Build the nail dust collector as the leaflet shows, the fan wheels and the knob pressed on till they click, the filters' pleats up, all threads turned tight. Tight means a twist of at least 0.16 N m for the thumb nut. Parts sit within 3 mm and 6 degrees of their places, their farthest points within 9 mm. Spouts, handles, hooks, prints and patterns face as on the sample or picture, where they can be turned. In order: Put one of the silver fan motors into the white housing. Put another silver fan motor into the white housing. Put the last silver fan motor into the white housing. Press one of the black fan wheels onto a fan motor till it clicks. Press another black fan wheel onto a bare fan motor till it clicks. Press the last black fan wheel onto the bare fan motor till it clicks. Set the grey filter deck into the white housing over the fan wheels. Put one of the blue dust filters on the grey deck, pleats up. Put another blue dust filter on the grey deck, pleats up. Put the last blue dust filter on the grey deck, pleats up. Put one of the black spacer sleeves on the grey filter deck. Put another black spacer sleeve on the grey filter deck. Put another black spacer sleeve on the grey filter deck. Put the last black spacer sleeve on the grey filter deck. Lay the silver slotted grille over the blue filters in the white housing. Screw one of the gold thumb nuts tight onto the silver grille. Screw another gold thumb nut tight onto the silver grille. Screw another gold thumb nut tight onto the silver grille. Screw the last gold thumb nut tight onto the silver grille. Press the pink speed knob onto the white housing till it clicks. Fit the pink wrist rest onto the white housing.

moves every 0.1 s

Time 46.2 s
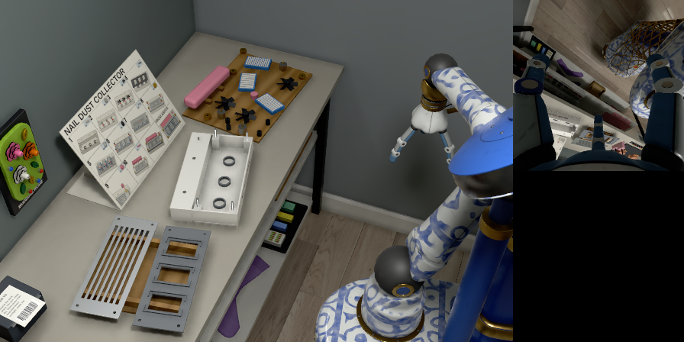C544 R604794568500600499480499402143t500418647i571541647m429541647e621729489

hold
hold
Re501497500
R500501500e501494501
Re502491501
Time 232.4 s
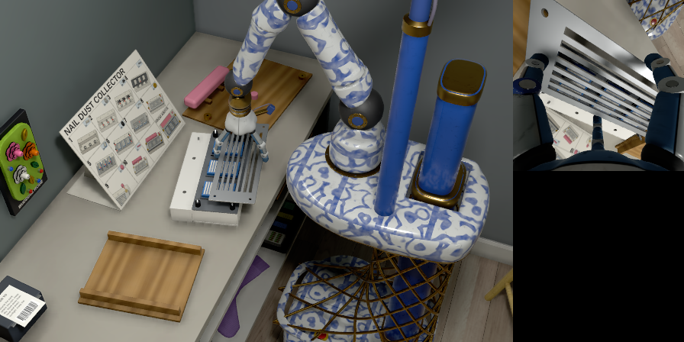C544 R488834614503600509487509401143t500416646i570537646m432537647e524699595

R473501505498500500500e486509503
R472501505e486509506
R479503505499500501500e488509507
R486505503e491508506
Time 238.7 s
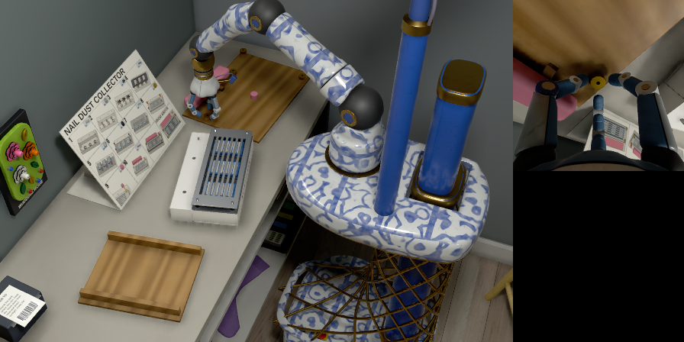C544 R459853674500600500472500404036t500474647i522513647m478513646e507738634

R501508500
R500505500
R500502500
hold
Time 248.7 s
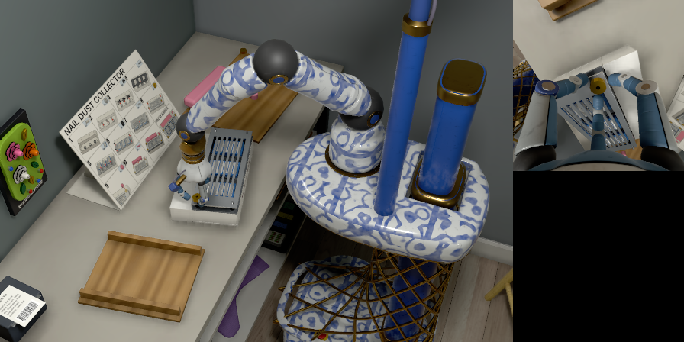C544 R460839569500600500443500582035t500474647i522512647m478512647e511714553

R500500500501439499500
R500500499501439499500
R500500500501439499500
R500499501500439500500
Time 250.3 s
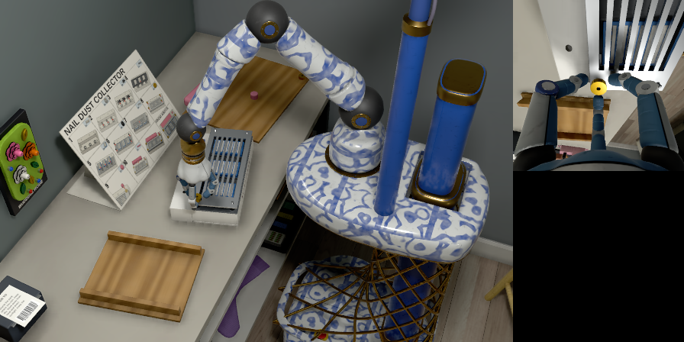C544 R460839569500600500584500445035t500474647i522512647m478512647e507711586

hold
R500500500500498500500
R500500500
R500500500500497500500t500503500i498499500m503499500
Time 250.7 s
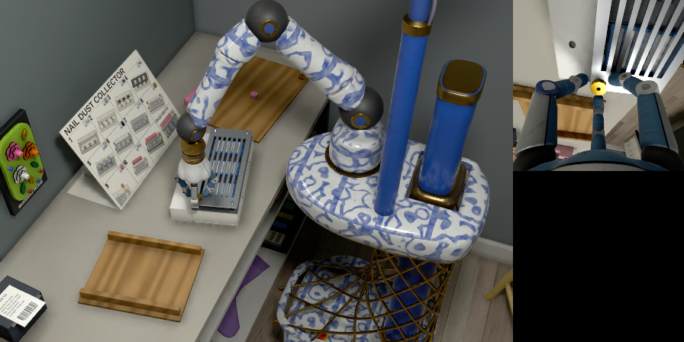C544 R460839569500600500587500450035t500474647i522512647m478512647e506711587

R501499500500476500500t500509500i493496500m508496500
R501499500501453499500t500512500i490494500m510494500
R501500500501441499500t500503499i496498499m504498499e498505518
R501500500501447500500t500506497i493496496m508496496e497507522
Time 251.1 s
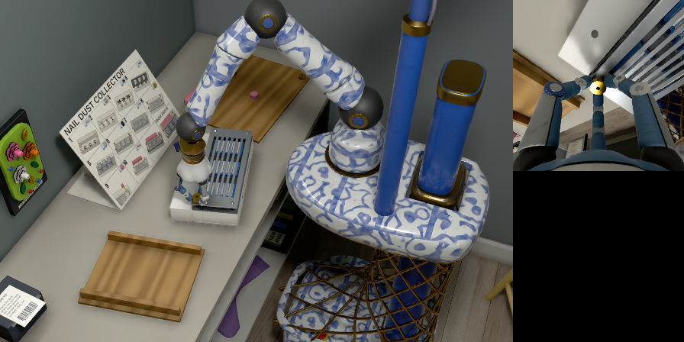C544 R460838569500600500600500505022t500481648i516509647m483509648e506712593

R501500500500488500500t500510494i488493492m514493491
R500500501499534500500t500513494i486492492m516492491
R500499500499557500500
R500499501499562500500m514493492
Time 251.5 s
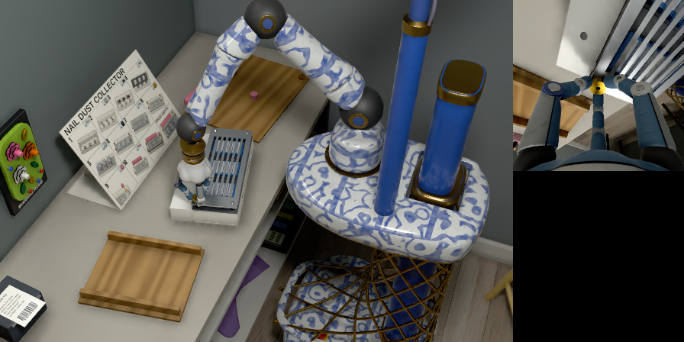C544 R460839569500600500595500470020t500482646i515508645m485508646e506712593

R500499501499562501500
R501499501499562501500
R501499501499562500500
R501499501499561500500
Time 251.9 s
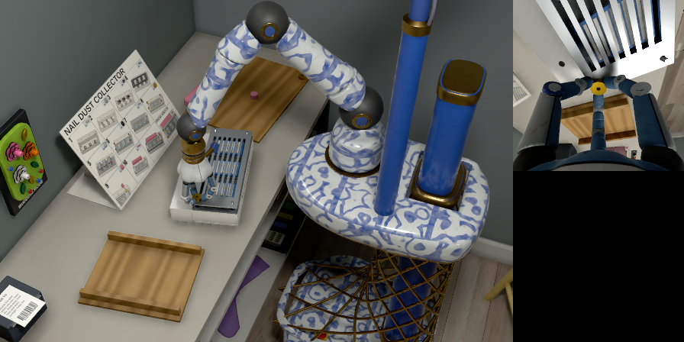C544 R460839569500600499535500406020t500482646i515509645m484509646e507711585

R501498500499561500500
R501498500499561500500e503499476
R501499500499561500500
R501498501499562500500
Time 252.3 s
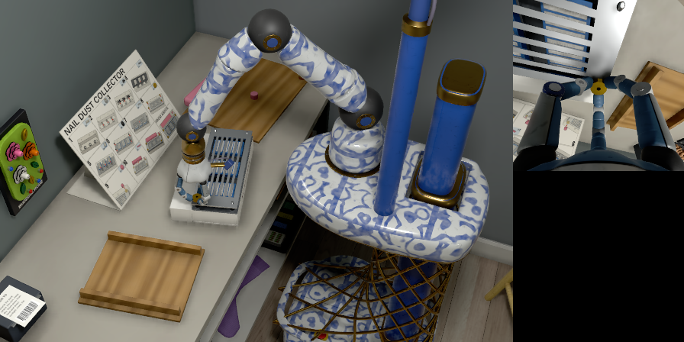C544 R460839569500600500449500414020t500483646i515509645m485509646e508710575

R501498501499562500500
R500499500499561500500t500510495m515491491
R500499500499561500500
R501498501499561500500
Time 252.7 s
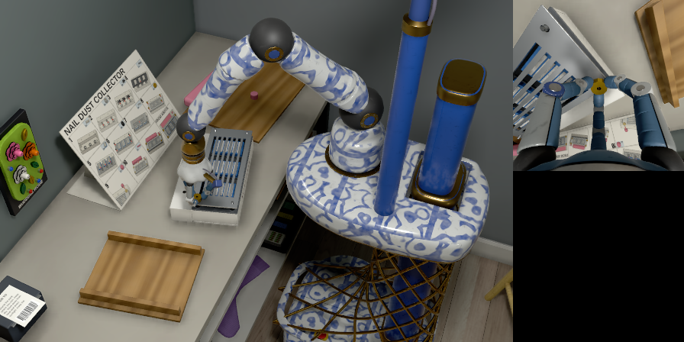C544 R460839569500600499401500487020t500483646i516509646m485509646e509711568

R501498500500561500500
R501499500500561500500
R501499501499561501500
R501498501499561501500e504506477
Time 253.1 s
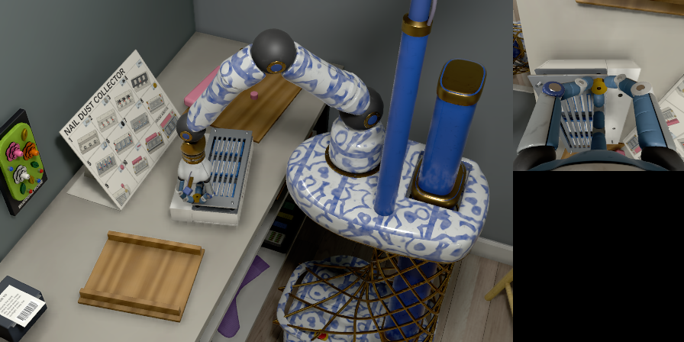C544 R460839569500600499428501569020t500482646i516508646m486509645e510712559

R500498501500561500500
R500499500500561500500i485493492m512492493
R501498501500561501500
R501498501500561501500
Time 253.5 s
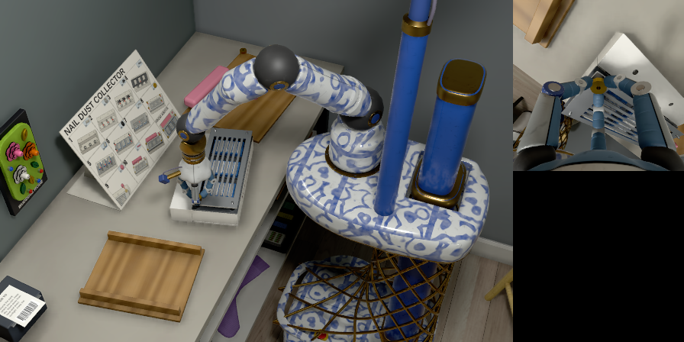C544 R460839569500600500498500600020t500482646i516508646m486508645e511716550

R501499501500561500500
R501499501499557500500
R501498501500536501500
R501498501500514500500
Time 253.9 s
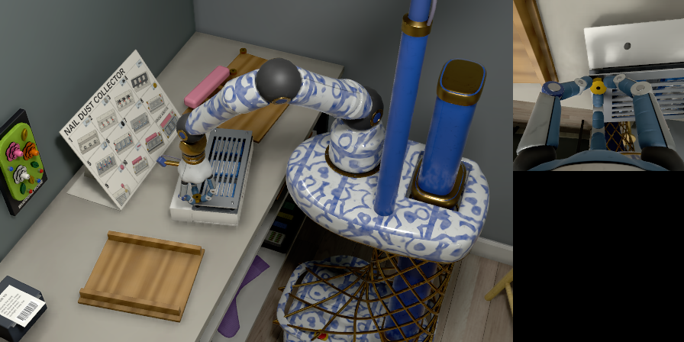C544 R460839569500600500568500574020t500482646i516508645m485508646e513719543

hold
hold
R501498501500524500500t500509496i490495495m510495495
R501498501500549500500t500503499i496498499m504498499e503512482
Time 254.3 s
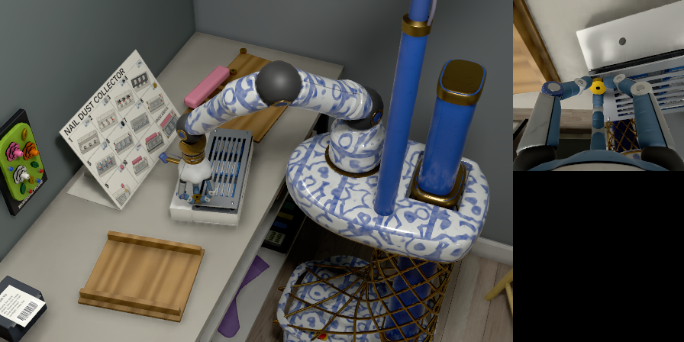C544 R460839569500600499584500555020t500481646i516508645m485508646e513720542

R501499501500560500500t500499500i501500500m500501500
R501499501500553500500t500499500i501501500m499501500
R501499501500513500500t500499499i502501499m499501499
R501499501501469500500t500499499i502502500m499501499
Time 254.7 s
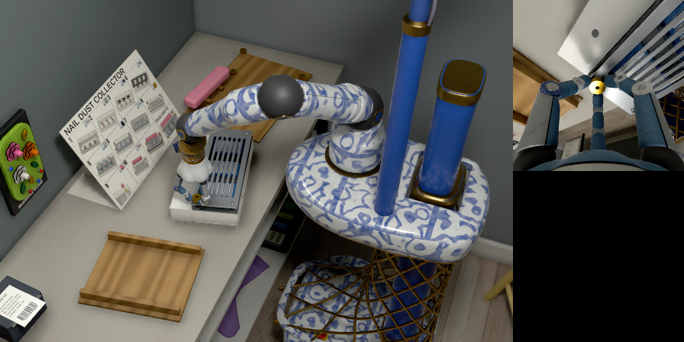C544 R460839569500600500600500508024t500479647i517509646m483509646e514725536

R500500501501447500500t500497499i504502500m497502499e498489515
R500500500500442500500t500496500i503502500
R500500500500442499500t500498500
R500499501501442499500i502502501m498502501
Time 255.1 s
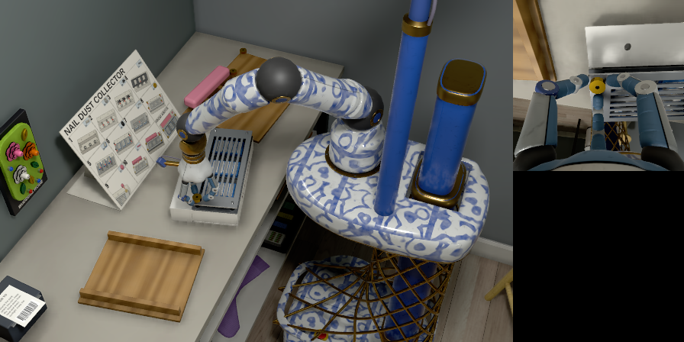C544 R460839569500600500555500584031t500475646i520511645m480511645e512719543

R500499500501443500500t500499501m498502501e498490517
R500499500500443500500
R500500500500442500500
R500500500501442500500i501501500
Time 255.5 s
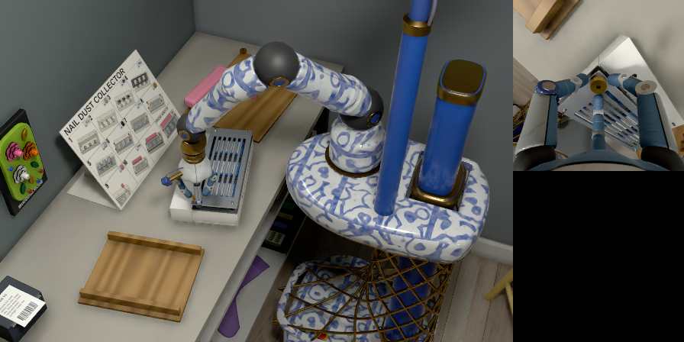C544 R460839569500600500474500596034t500474647i521512646m479512646e511715551

R500500500501443500500
R500500500501443499500e497495517
R500500500501443499500m499500500
R500499500501442499500
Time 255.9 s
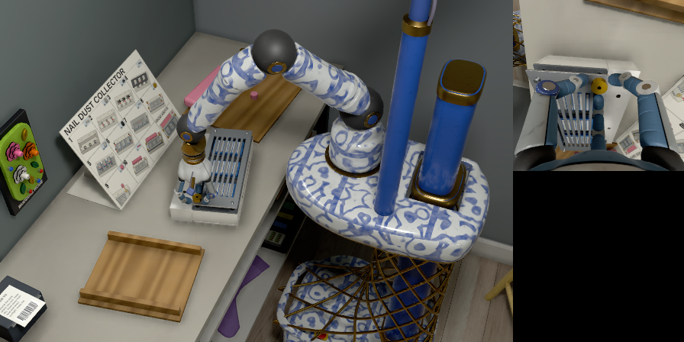C544 R460839569500600500411500545035t500474647i522513646m478512646e510712559

R500499500500442499500
R499500500500443500500
R499500500500443500500
R500499500501443500500
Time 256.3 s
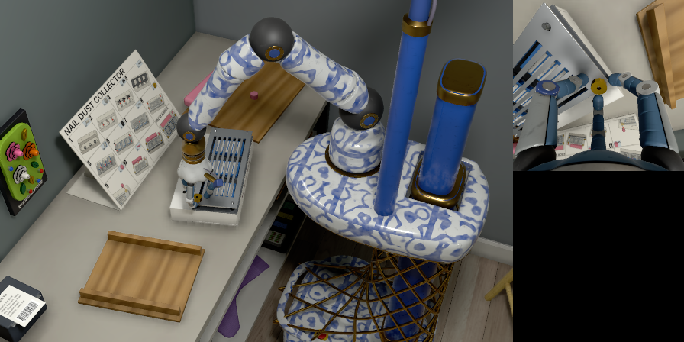C544 R460839569500600500407500462036t500474647i522513646m478512646e509711568

R500500500501443500500e498499515
R500500500501443499500
R500500500501443499500
R500500500501443500500
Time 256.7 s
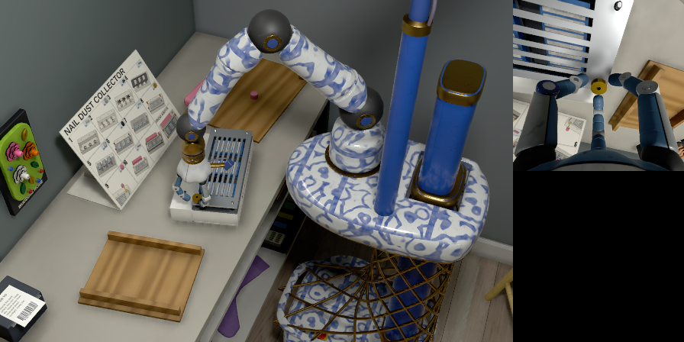C544 R460839569500600500466500406036t500474647i522513646m478512646e508710575

R501500500501442500500
R501500500501442500500
R500500500501443499500
R500500500501443499500
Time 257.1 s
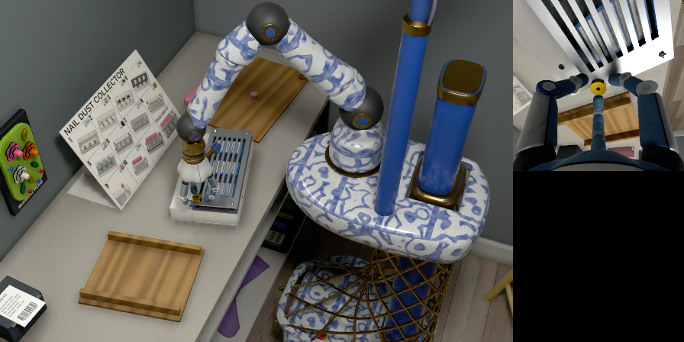C544 R460839569500600500539500408036t500474647i522513646m478512646e507711583

R500500500501443500500e498502517
R500500500500443500500
R500500500500443500500
R500500500501445500500
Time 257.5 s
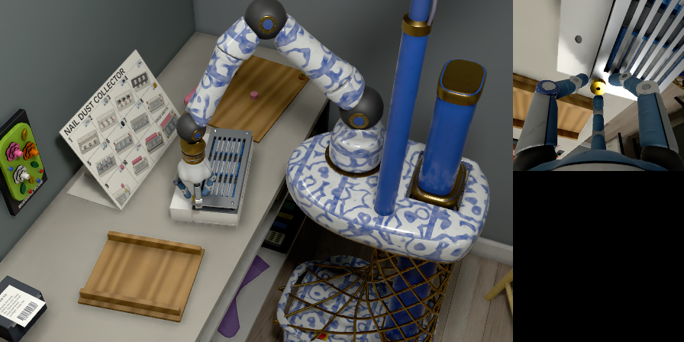C544 R460839569500600500597500477036t500474647i522513646m478512646e506712592

R501500500501457500500
R501500500500472500500
R500500500500487500500
R500500500500496500500
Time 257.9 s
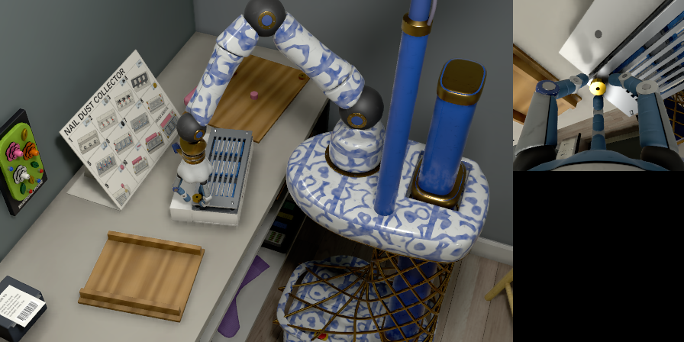C544 R460839569500600500599500513036t500474647i522513646m478512646e505713596

hold
hold
hold
Rt500506499i495497500m504498500
Rt500512499i491495500m509495500
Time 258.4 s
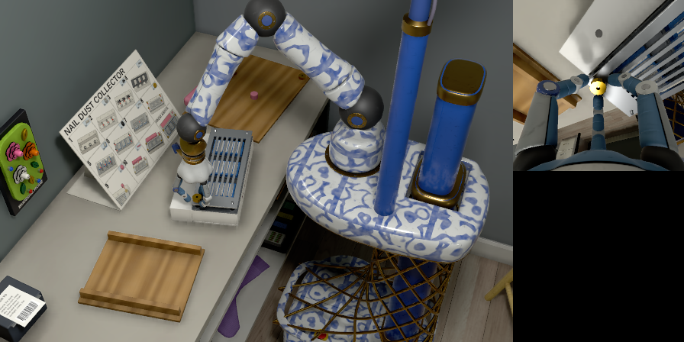C544 R460839569500600500599500513031t500477646i520512647m479512646e505713596

Rt500512500i490494500m510495500
Rt500501500i498499499m502499499
Rt500504497i494496496m506497496
Rt500510493i487492491m512493491
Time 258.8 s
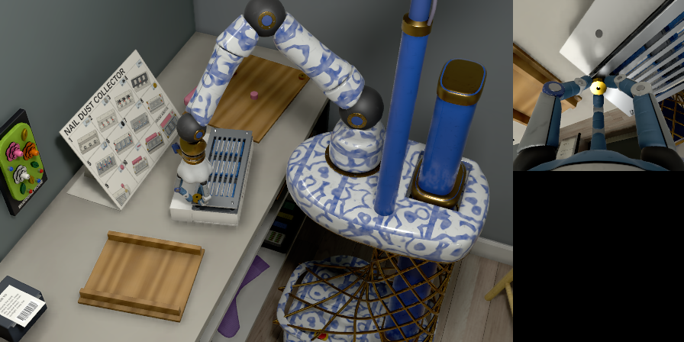C544 R460839569500600500599500513022t500481647i516509646m483509646e505713596

Rt500514493i484491490m516491491
hold
R500499501500513500500t500512494m514492492e501497492
R500499501500536500500
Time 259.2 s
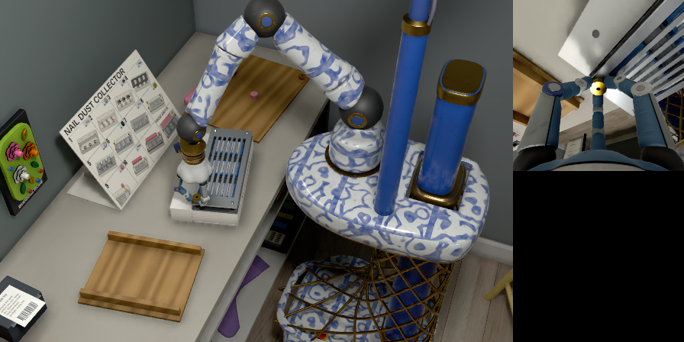C544 R460839569500600500600500506019t500482646i515509645m485508645e505713595

R500498500499553500500
R500498501499559500500
R500498501499560500500
R500498500499560500500
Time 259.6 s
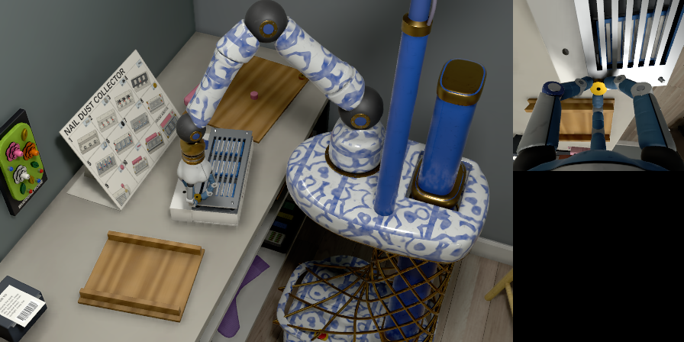C544 R460839569500600500565500424019t500483645i515509645m484508645e506711587

R501498501499560500500i486490492m515493492
R500498501499560500500
R500497500500560500500e504497476
R501497500500560500500
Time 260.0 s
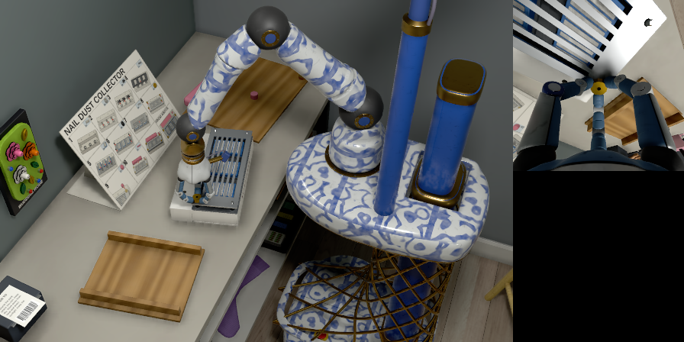C544 R460839569500600500493500400020t500483645i515509646m485509645e507710579

R501498500499559501500
R501497501499559501500
R501497501499559500500
R500498501499560500500
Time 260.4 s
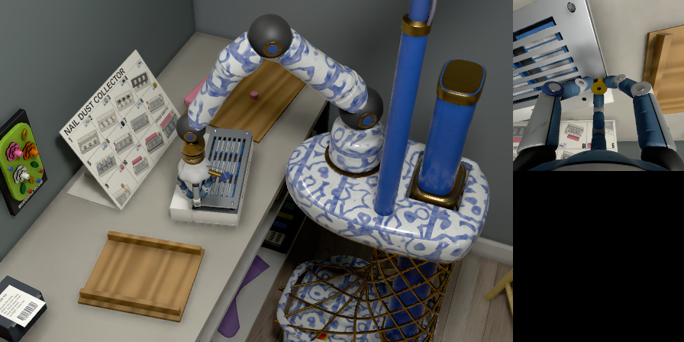C544 R460839569500600500413500450020t500483645i516509646m485509645e508710571

R500497500499547500500
R500497500500523500500
Ri484490490m513492492
hold
hold
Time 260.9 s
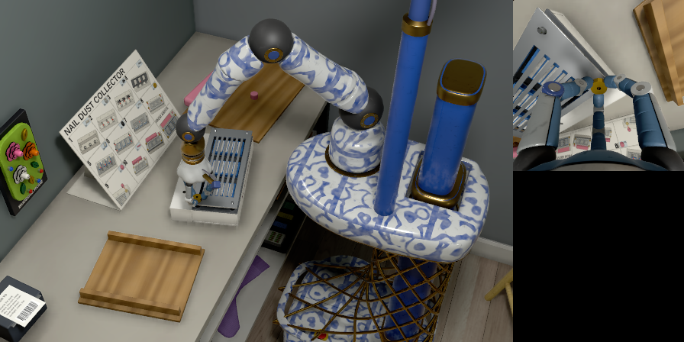C544 R460839569500600500402500480019t500483645i516508646m485509645e509711567

R501497500500519501500
R501497500500538501500e504501485
R501497500499545500500
R501497501499545500500
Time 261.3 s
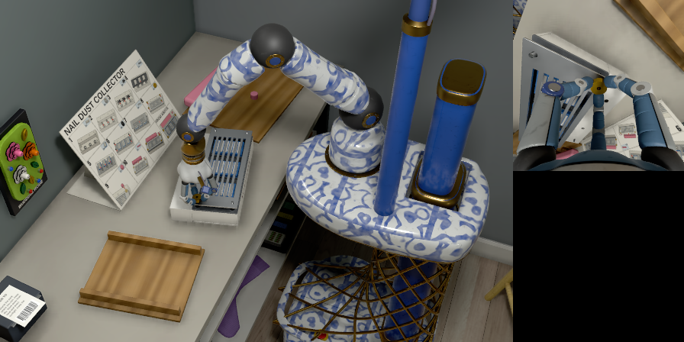C544 R460839569500600500403500522019t500483645i516508646m485509645e509712563

R500497501499546500500
R501497500500543501500i484491490m512491493
R500497500500527501500
R500497500500510500500
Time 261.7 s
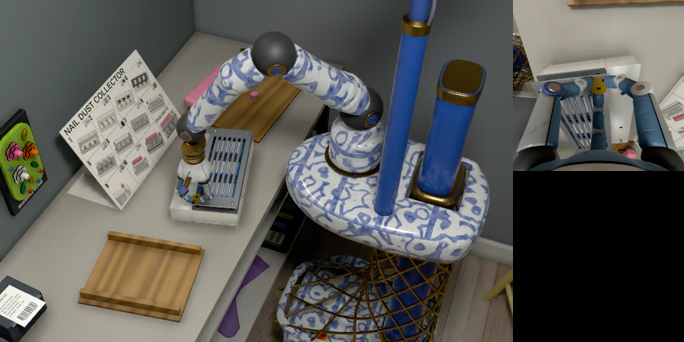C544 R460839569500600500430500571020t500482645i516508646m485508645e510713558

hold
hold
R501497501500518501500e503502490
R501497501500537501500
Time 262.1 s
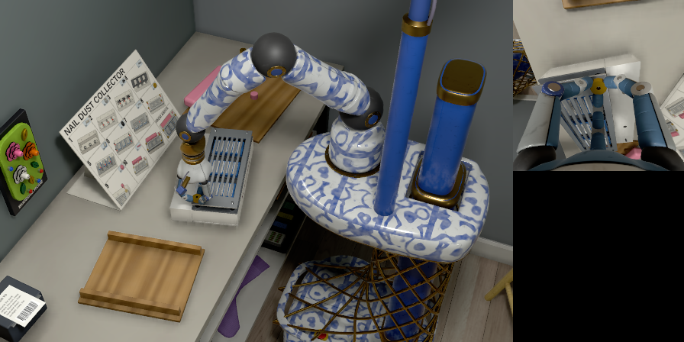C544 R460839569500600500438500579019t500482646i516508645m485508645e510713556

R501497500500546500500
R501497501499546500500
R501497501499546501500
R501497500500543501500
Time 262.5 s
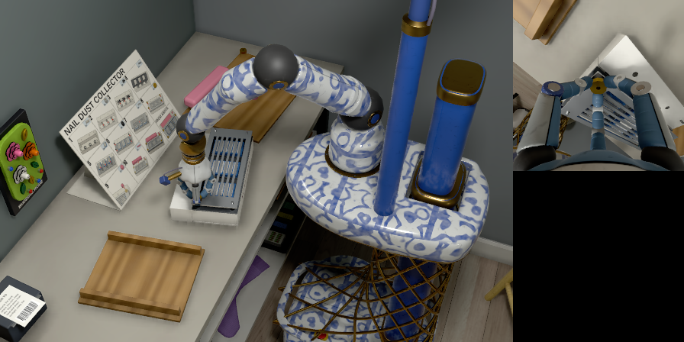C544 R460839569500600499492501600019t500482646i516508645m485507645e511716549

R501497500500527500500
R500497501500510500500
R500497501
hold
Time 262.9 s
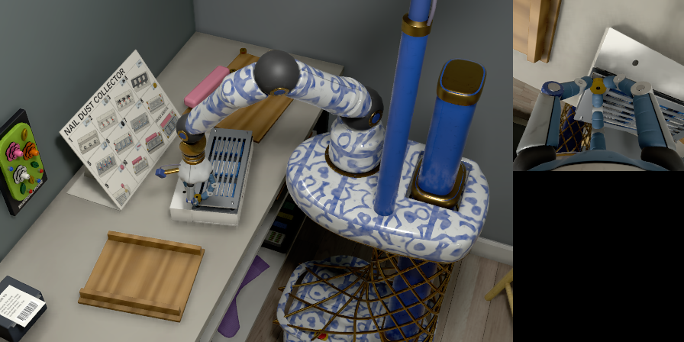C544 R460839569500600500525500597020t500482646i516508645m485507645e512717547

R501497501500502500500
R501497501500514500500
R501497501500526500500
R501497500500533500500t500513493i485491491m513494493
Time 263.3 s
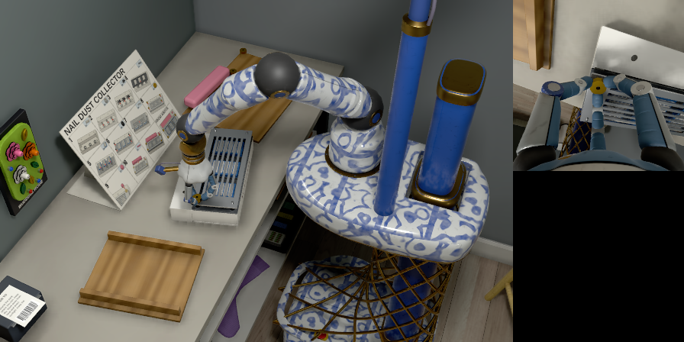C544 R460839569500600500543500590020t500482646i516508645m485507645e512718545

R501497500500532501500
R500497501500520501500
hold
R501497501500501500500
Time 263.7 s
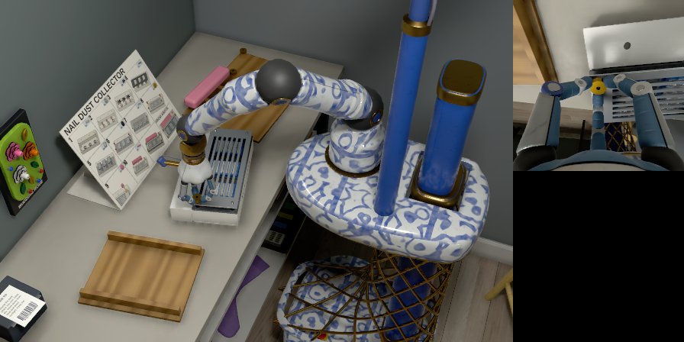C544 R460839569500600500568500573020t500482645i516508645m485508645e512720542

hold
R501497501500504500500t500510496i489493494m509494495
R501497501500525500500t500503498i496498498m503498498
R501497501500547500500t500499500i500501500m499500500e503512482
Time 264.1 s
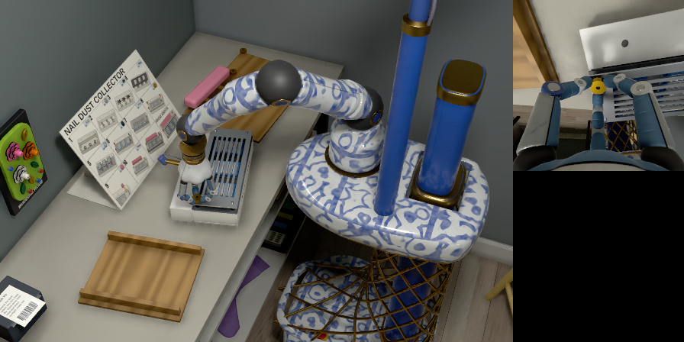C544 R460839569500600500578500563020t500481646i516508646m485508645e513721541

R500498501499559500500i501501500m499501500
R500498501499553501500t500499500i502501500m499501500
R501499500500513500500i502501500m498501500
R501500500501470500500t500497500i503502500m498501500
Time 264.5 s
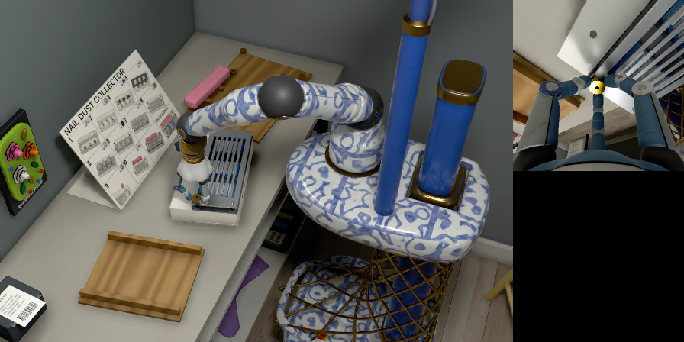C544 R460839569500600500600500508025t500479646i518509646m483509646e514724536

R500500500501447500500t500498499e498490514
R500500500501442499500t500498499m499501500
R500500500501443499500t500499500i502502500m498502500
R500500501500443500500t500499501i502502501
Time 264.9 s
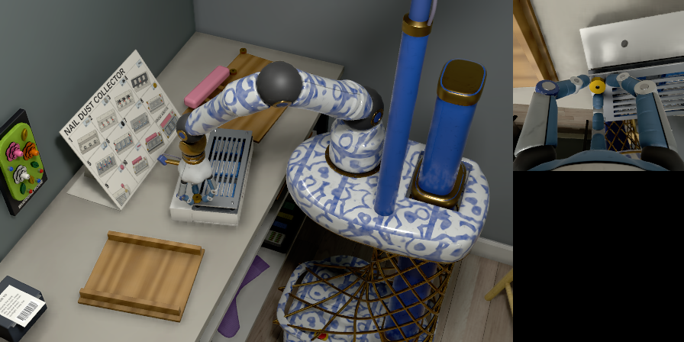C544 R460839569500600500564500577030t500476645i520510646m481510646e513720542

R500499501500443500500t500499501m497502501
R500499500501443500500t500499501e498491517
R499499500501443500500i501501500
R500500500501442499500t500499500
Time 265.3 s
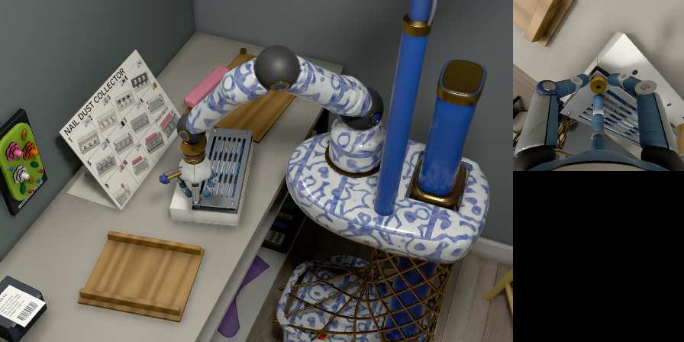C544 R460839569500600500485500599034t500475647i522512647m478512647e512715550

R500499500500442499500
R500500500500443499500
R499500500501443500500
R499500500501443500500
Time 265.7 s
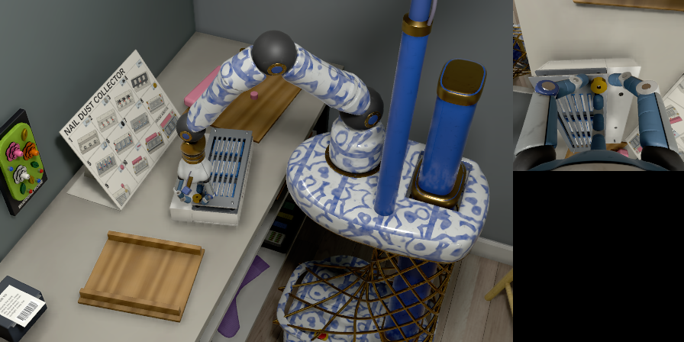C544 R460839569500600500422500563035t500474646i522513646m478512647e510712559

R500499500501443500500e498496517
R500499500501443499500
R500500500501443499500
R500500500500443499500
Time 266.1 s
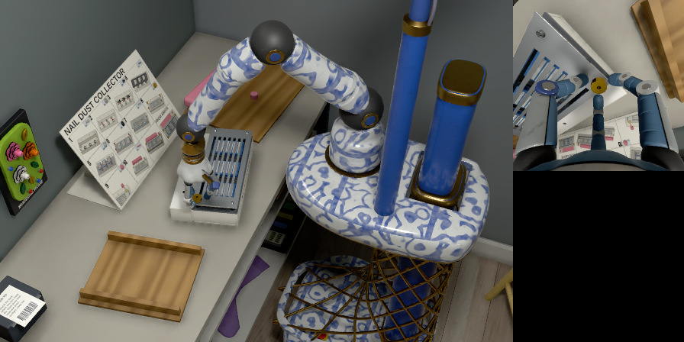C544 R460839569500600500401500484035t500474646i522513646m478512647e509711567

R500500500500443500500
R500499500501443500500
R500500500501443500500e498500515
R500500500501443499500
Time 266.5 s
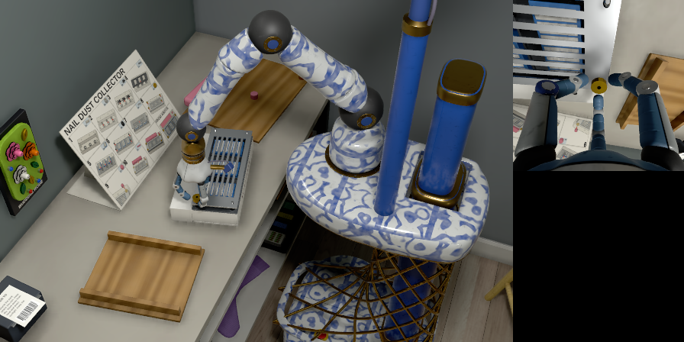C544 R460839569500600500455500411035t500474646i522513646m478512647e508710575

R500500500501443499500
R500500500501443500500
R500500500501444500500
R500500500501443500500
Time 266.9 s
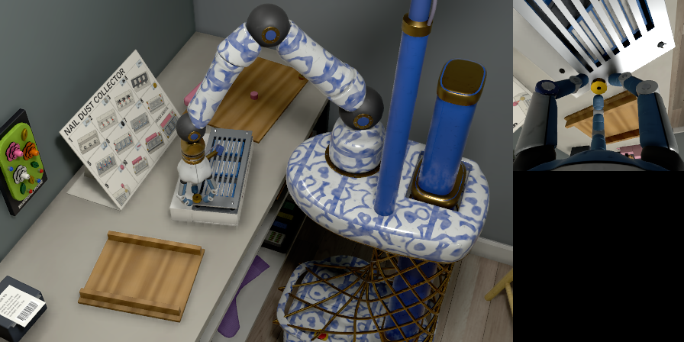C544 R460839569500600500526500404035t500474646i522513646m478512647e507711582

R500500500501443500500
R501500500501443499500
R501500500501443499500e498504518
R500500500500446500500
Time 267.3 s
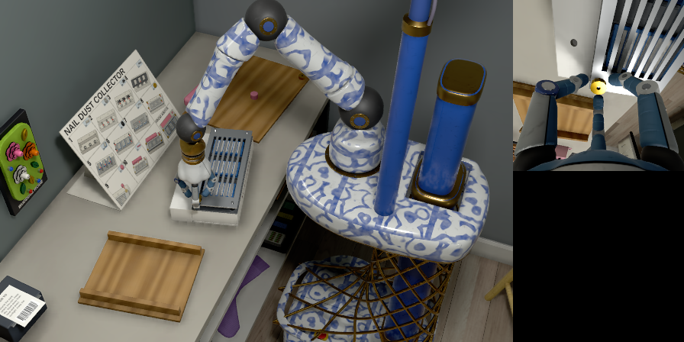C544 R460839569500600500594500465035t500474646i522513646m478512647e506712591

R500500500500458500500
R500500500500472500500
R500500500500486500500
hold
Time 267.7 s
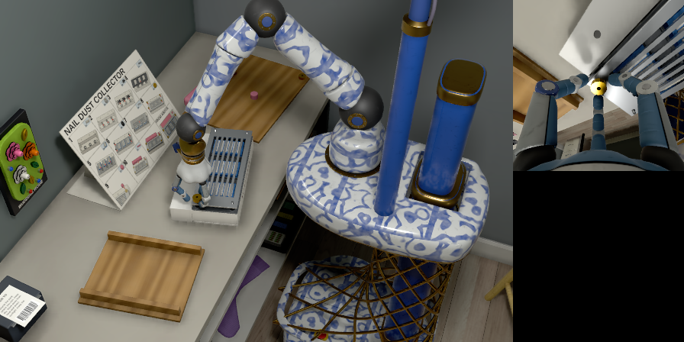C544 R459839569500600500600500510035t500474646i522513646m478512647e505713595

hold
Rt500502500i498499500m503499500
Rt500508500i493496500m508496500
Rt500512500i490495500m510494500
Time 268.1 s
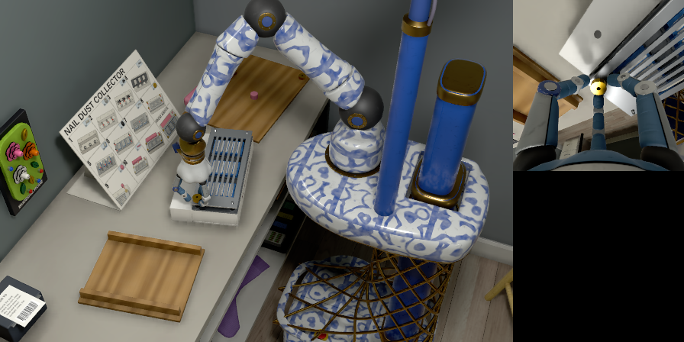C544 R459839569500600500600500510027t500479647i519511647m482510647e505713595

Rt500504500i497498500m502499499
Rt500504498i494497497m507496496
Rt500509495i488493493m514492492
Rt500514492i482490489m520489488
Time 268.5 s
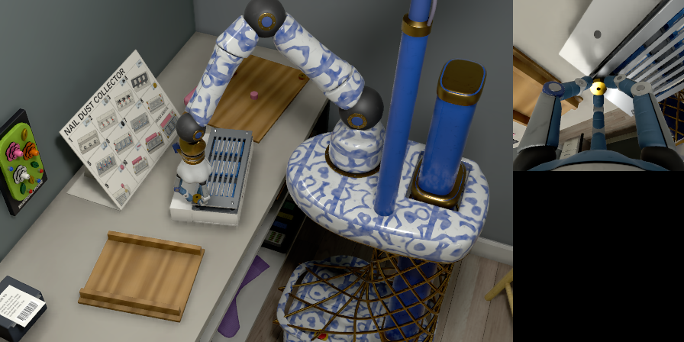C544 R459839569500600500600500509020t500482646i516509646m485509646e505713595

Rt500513493m519489489
R500499500500503500500i483491491
R500499500500518500500i484492491m518489490
R500498500500535500500
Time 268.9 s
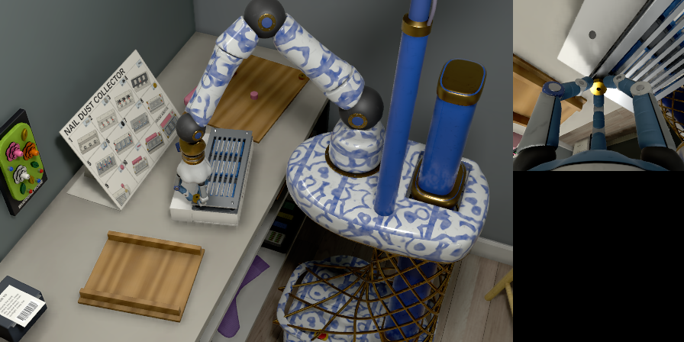C544 R460839569500600500600500492019t500483645i516507645m485509646e505713594

R500498500499544500500i483493491
R500498500499546501500e503494482
R500498500500546501500
R500498500500543500500
